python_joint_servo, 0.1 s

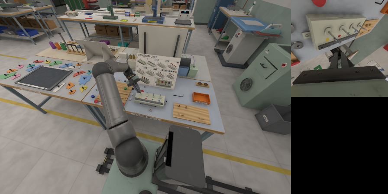R joints 48 61 -33 74 -2 94 5, 152 -477 118, -64 48 -60, -77 -32 56, 9. Torso joints 509. Base. Camera -49 76 736, 16 -62 -77, -97 -25 0
arm.servo_j([0.838, 1.073, -0.573, 1.284, -0.042, 1.645, 0.088])
arm.gripper.move(0.009)
torso.move(0.509)
base.move(0.000, 0.000, 0.000)

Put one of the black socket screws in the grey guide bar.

arm.servo_j([0.838, 1.087, -0.527, 1.270, -0.068, 1.680, -0.015])
arm.gripper.move(0.006)
